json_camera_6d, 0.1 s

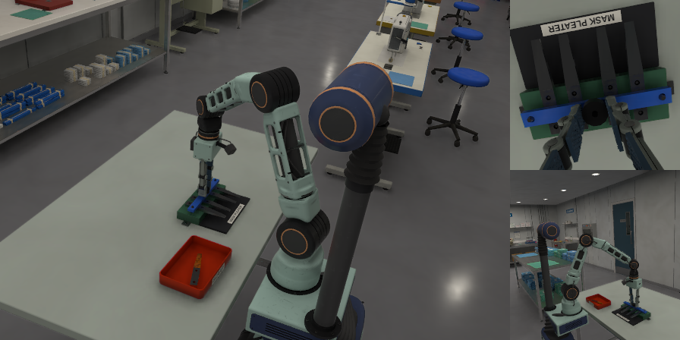R -159 53 1631, -11 85 51, -25 47 -84, 30. Base. Camera 1828, 12 -85 -51
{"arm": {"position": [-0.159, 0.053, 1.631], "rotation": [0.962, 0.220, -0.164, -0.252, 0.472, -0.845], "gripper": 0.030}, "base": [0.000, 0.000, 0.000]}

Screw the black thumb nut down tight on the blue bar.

{"arm": {"position": [-0.159, 0.053, 1.631], "rotation": [0.733, 0.421, -0.534, -0.671, 0.320, -0.669], "gripper": 0.001}, "base": [0.000, 0.000, 0.000]}
